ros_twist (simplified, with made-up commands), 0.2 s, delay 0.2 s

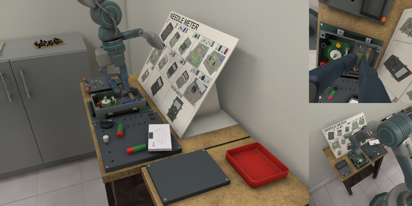R 605 -67 46, 12 -4 -99, 96 -24 13, 12. Base. Camera 282 -766 431, 46 73 -50, 84 -55 -3

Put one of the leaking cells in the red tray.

twist: {linear: {x: 0.013, y: -0.214, z: 0.013}, angular: {x: -0.13, y: -0.13, z: -0.32}}
gripper: {position: 0.000}
cmd_vel: {linear: {x: 0.000, y: 0.000}, angular: {z: 0.00}}
